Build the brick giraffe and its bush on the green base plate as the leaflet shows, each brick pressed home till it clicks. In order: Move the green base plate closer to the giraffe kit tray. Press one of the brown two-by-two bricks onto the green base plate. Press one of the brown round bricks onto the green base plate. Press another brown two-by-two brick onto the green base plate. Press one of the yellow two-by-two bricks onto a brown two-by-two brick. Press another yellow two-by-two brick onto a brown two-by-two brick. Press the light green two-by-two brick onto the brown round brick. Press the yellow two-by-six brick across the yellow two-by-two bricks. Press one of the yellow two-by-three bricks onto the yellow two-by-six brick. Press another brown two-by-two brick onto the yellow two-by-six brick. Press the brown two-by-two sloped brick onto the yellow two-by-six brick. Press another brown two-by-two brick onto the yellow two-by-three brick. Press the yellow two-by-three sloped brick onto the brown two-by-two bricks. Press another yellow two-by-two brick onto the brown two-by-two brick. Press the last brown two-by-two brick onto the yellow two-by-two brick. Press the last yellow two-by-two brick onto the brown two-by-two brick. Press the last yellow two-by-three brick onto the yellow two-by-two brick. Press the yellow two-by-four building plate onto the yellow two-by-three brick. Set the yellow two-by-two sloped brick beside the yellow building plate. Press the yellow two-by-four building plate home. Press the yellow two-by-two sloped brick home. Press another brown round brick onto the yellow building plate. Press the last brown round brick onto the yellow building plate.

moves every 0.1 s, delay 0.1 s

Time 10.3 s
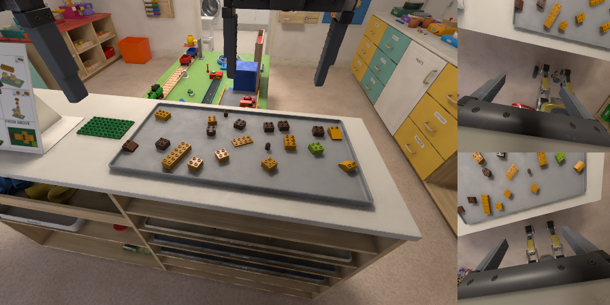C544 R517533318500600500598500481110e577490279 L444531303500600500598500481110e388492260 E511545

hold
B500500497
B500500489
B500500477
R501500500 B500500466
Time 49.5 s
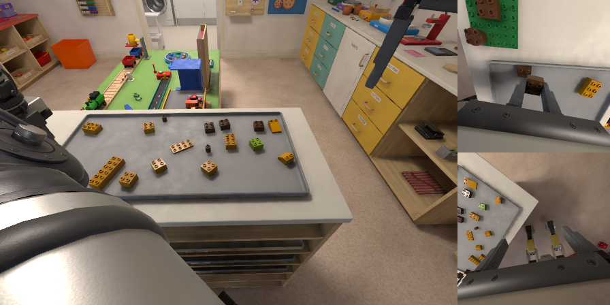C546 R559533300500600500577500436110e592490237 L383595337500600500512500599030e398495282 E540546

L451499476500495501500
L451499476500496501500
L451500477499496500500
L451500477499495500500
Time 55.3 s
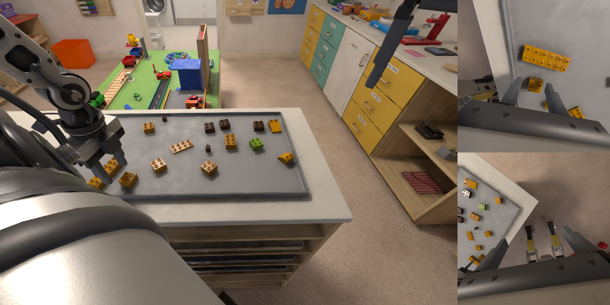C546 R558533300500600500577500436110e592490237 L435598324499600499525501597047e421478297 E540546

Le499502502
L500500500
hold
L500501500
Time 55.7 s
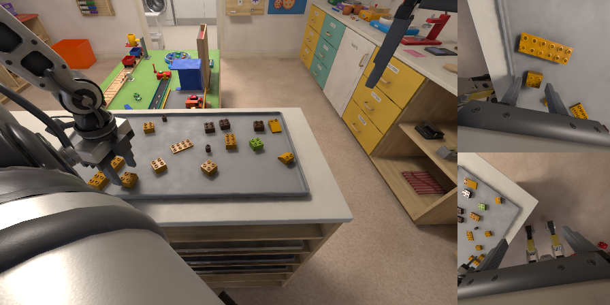C546 R559533300500600500577500436110e592490237 L438599325500600500525500597047e421479300 E540546

L500507500
L500514500
L499515501
L500512501501501500500
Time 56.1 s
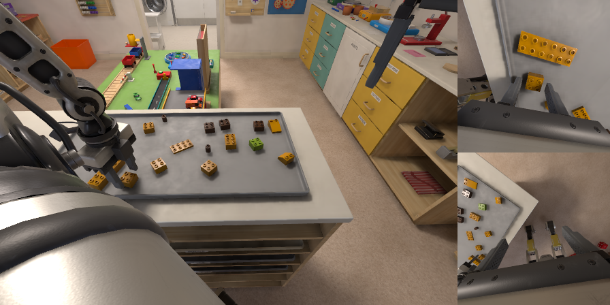C546 R559533300500600500577500436110e592490237 L438603325500600499525500597047e422480304 E540546

L500507500
L500502499500500500500
L500500500
L500500500500500500460
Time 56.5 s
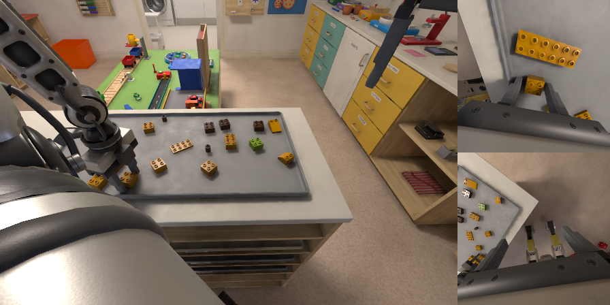C546 R559533300500600500577500436110e592490237 L438606325500600500525500597047e425482308 E540546

L500500500500500500460
L500500500500500500464
hold
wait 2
L499487500
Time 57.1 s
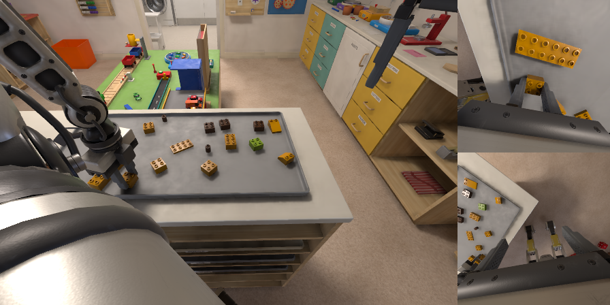C546 R559533300500600500577500436110e592490237 L438606325500600500525500597030e425482308 E540546

L497476500
L483476498500499500500
L467482497500497500500
L455490496500496500500
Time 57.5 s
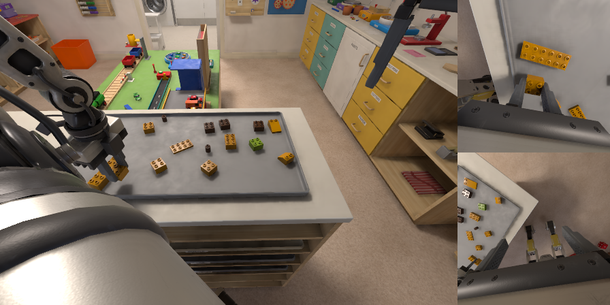C546 R558533300500600500577500436110e592490237 L433597324500600500524500597030e419478297 E540546

L450496495499495501500
L448498494499495501500
L447498495500495501500
L447498495500495500500
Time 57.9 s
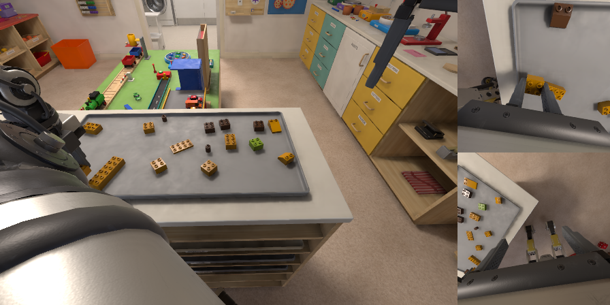C546 R559533300500600500577500436110e592490237 L411595322500600500517500599030e409481282 E540546

L448499495500496500500
L448499495500496501500
L448498495500495501500
L448498495500495501500
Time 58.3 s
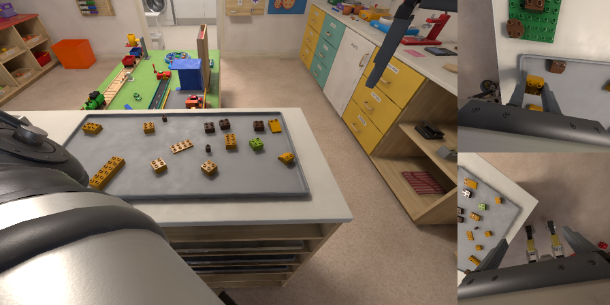C546 R559533300500600500577500436110e592490237 L388595319501600500509500600030e402487272 E540546

L448499495500495501500
L449499495500495501500
L451499495500496500500
L461503496500497500500
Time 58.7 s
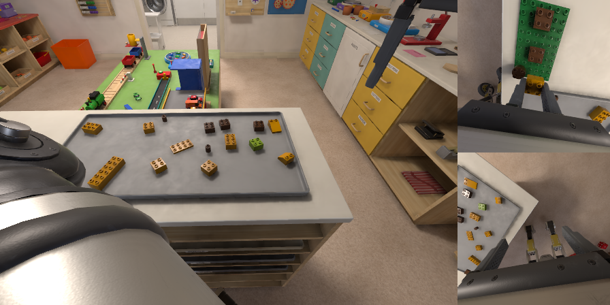C546 R559533300500600500577500436110e592490237 L365594317500600500502500600030e397494268 E540546

L473508498500498501500
L486507499
L496504500
hold
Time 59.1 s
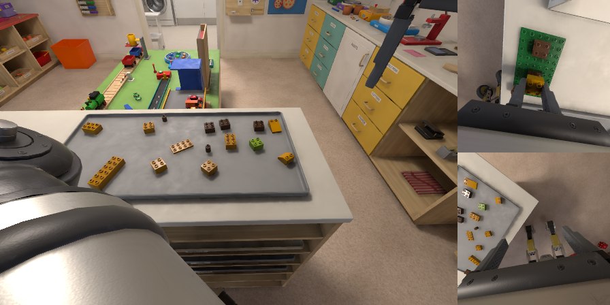C546 R559533300500600500577500436110e592490237 L355596316500600500500500600030e393501269 E540546

L500501500500499500500
hold
L500500500500500500500
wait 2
L500502501
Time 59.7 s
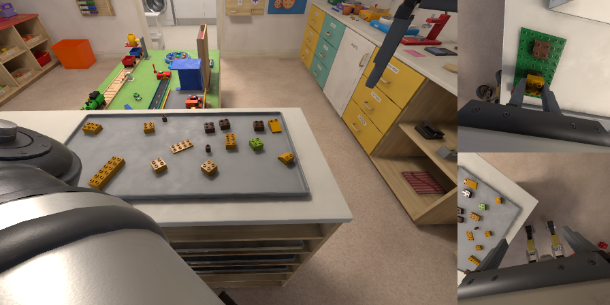C546 R559533300500600500577500436110e592490237 L355597316500600500499500600030e393501269 E540546

L501504501
L501505501
L500505500
L500504500
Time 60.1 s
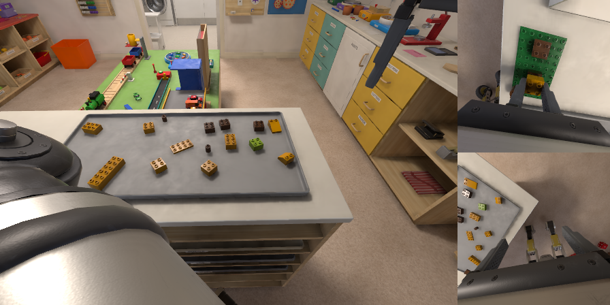C546 R558533300500600500577500436110e592490237 L355598316500600500499500600030e393502270 E540546

L500504500
L500504500
L500505500
L500509500
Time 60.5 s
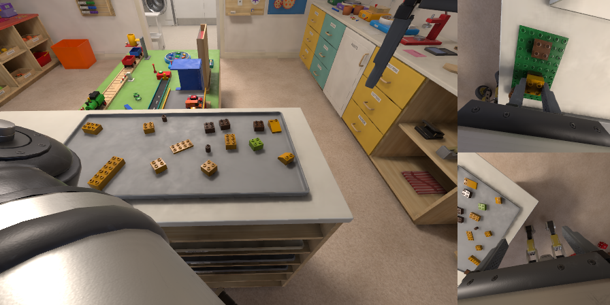C546 R558533300500600500577500436110e592490237 L355600316500600500499500600030e392503270 E540546

L500514500
L500515500
hold
L500510500
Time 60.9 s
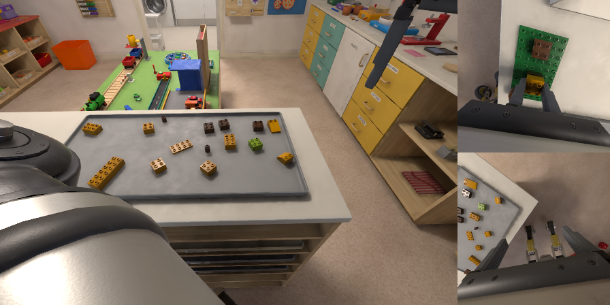C545 R558533300499600500577501436110e591490238 L354600316500600500498500600030e391504271 E540546

L500506500
L500505500
hold
hold
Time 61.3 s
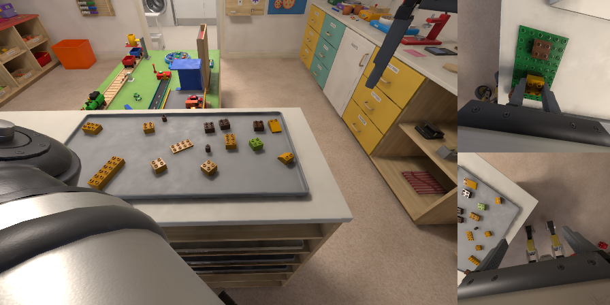C545 R559533300500600500577500436110e592490237 L355600316500600500499500600030e392503271 E540546

hold
L500503500
L500501500
L500501499499501499500
L499501498
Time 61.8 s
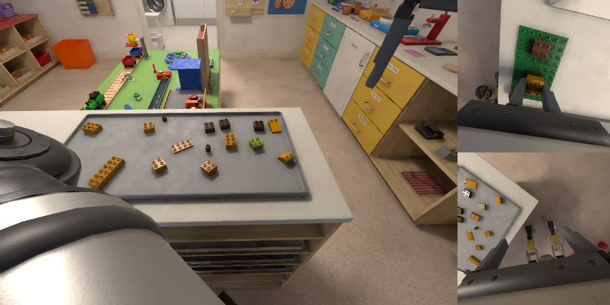C546 R559533300500600500577500436110e592490237 L355600316500600500499500600030e392503270 E540546

hold
L499501500
L499502500
L499502500
hold
L500502499
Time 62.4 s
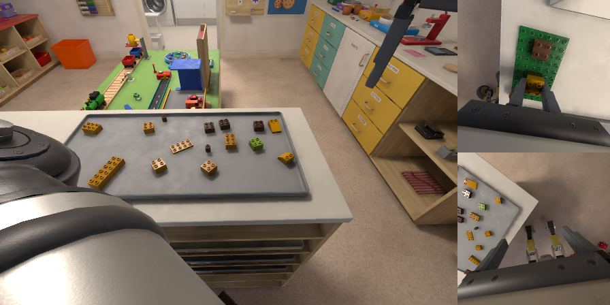C546 R558533300500600500577500436110e592490237 L355600316501600500500500600030e392504271 E540546

hold
L501503500
hold
L501503501
L500503501
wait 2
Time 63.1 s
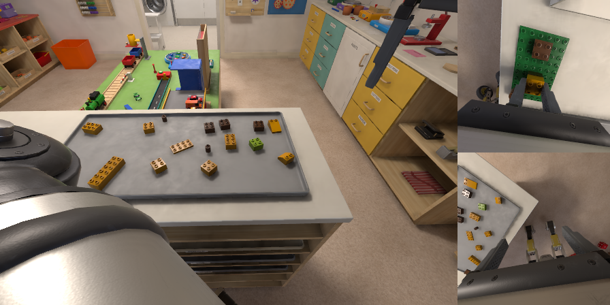C546 R558533300500600500577500436110e592490237 L355600316501600499500501600030e392504271 E540546

L500504500
L500510500
L500515500
L500513501
L500512501
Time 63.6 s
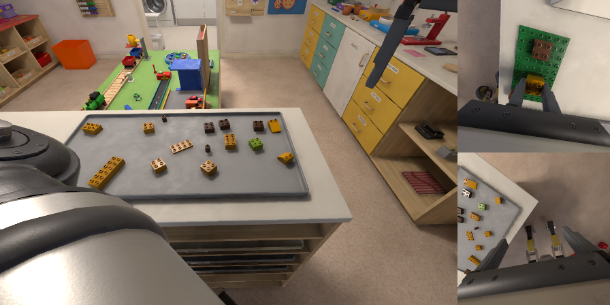C545 R558533300499600500577501436110e591490238 L354601316500600500500500600030e391505271 E540546

L500508501
L500503501
hold
L500502500
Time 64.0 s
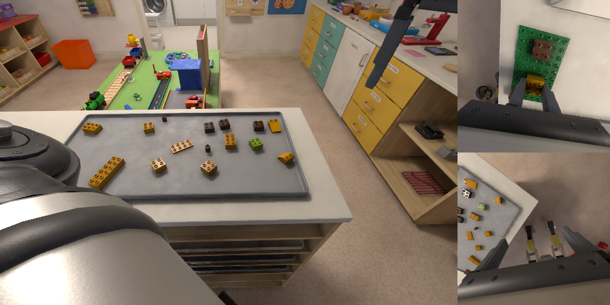C545 R559533300500600500577500436110e592490237 L355601316500600500500500600030e392504271 E540546

hold
L501502500
L500500500500500500500
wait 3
L500500500500500500514
hold
